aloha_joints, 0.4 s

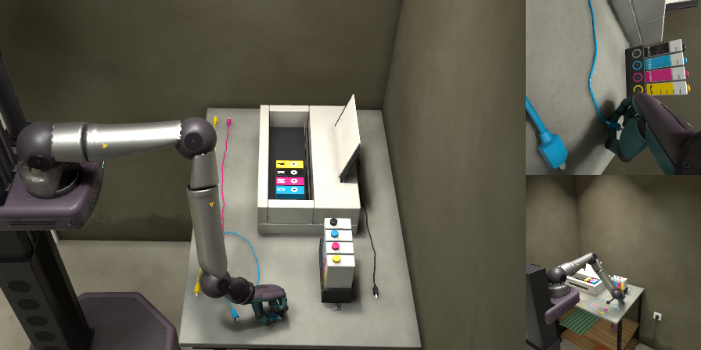R joints -2 88 -36 86 -33 -56 -3, 606 -194 5, 39 -42 -82, 72 69 0, 2, tips 16 32 108, 19 54 108, 7 46 62, -11 43 55, -22 42 50. Torso joints 838. Base. Camera 556 -1031 1448, 1 69 -73, 100 -1 0
[-0.031, 1.539, -0.636, 1.500, -0.577, -0.973, -0.053, 0.03, 0.016, 0.032, 0.108, 0.019, 0.054, 0.108, 0.007, 0.046, 0.062, -0.011, 0.043, 0.055, -0.022, 0.042, 0.050, 0.838, 0.000, 0.000, 0.000]

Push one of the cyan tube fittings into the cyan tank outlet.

[-0.031, 1.541, -0.635, 1.499, -0.575, -0.974, -0.056, 0.00, 0.017, 0.037, 0.105, 0.020, 0.046, 0.104, 0.007, 0.046, 0.062, -0.011, 0.043, 0.055, -0.022, 0.042, 0.051, 0.838, 0.000, 0.000, 0.000]
